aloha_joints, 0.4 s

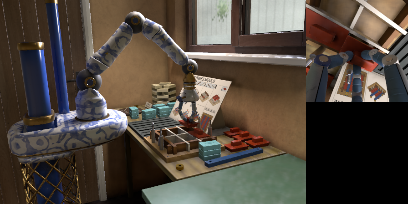R joints 3 36 -14 102 11 44 -113, 513 -105 101, -2 0 -100, -1 100 0, 19, tips 0 -17 145, 16 9 146, -16 9 146. Torso joints 542. Base. Camera -78 -1224 468, 33 92 -21, 94 -35 -4
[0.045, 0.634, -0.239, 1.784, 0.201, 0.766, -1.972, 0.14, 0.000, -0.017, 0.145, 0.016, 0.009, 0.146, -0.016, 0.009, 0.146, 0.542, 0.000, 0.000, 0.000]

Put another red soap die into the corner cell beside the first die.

[0.064, 0.641, -0.223, 1.796, 0.217, 0.736, -1.991, 0.03, 0.000, -0.007, 0.140, 0.000, 0.001, 0.138, 0.001, 0.003, 0.137, 0.542, 0.000, 0.000, 0.000]
